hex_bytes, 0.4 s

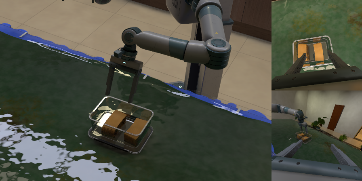R -225 1037 1924, 4 29 -96, -100 -7 -6, 128. L -14 1219 1438, -17 92 -35, -90 0 43, 94. Camera 2137, 3 64 77, 100 -5 0

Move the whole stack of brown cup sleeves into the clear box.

8008008008008008000007FA8017F97FF818800432
